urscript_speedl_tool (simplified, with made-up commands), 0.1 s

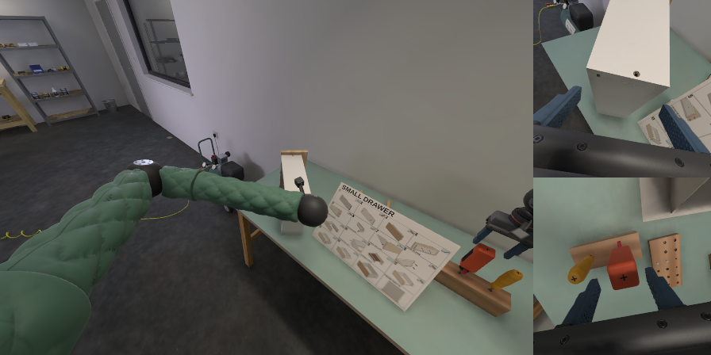R 731 560 336, 0 100 0, -70 0 71, 64. L 121 531 504, -1 66 75, 100 0 1, 110. Base. Camera 802, 0 62 78, 100 0 0

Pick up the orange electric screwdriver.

right: speedl(in_tool([-0.004, 0.007, 0.137, 0.00, 0.00, 0.00]), a=5)
right: rq_move(108)
left: speedl(in_tool([0.003, 0.001, 0.089, 0.00, 0.00, 0.00]), a=5)
left: rq_move(1)
set_base([0.000, 0.000, 0.00])
